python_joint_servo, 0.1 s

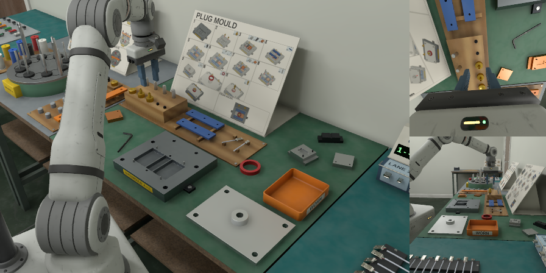R joints -51 40 69 -1 71 -50, 467 506 125, 1 -1 -100, -98 -20 0, 37. Torso joints 365. Camera -23 -626 729, 43 71 -56, 84 -54 -4
arm.servo_j([-0.896, 0.701, 1.208, -0.009, 1.234, -0.870])
arm.gripper.move(0.037)
torso.move(0.365)

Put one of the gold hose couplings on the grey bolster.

arm.servo_j([-0.899, 0.729, 1.219, -0.006, 1.194, -0.906])
